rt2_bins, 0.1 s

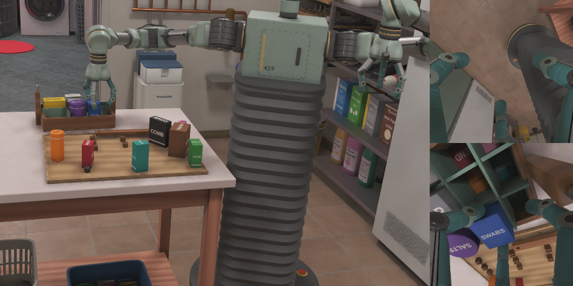R 86 -657 969, 6 0 -100, 45 89 3, 65, tips 0 -33 146, 38 22 147, -38 25 148. L 368 286 1214, 0 0 -100, 34 -94 0, 92, tips 0 53 146, 47 -27 147, -46 -27 147. Base. Camera 2045 -20 1648, -93 -9 -37, -13 99 8

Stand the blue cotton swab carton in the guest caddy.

0 128 128 130 128 128 128 129 128 126 128 130 129 128 126 128 128 128 128 128 128 128 128 91 128 128 128 128 128 128 128 128 128 128 128 128
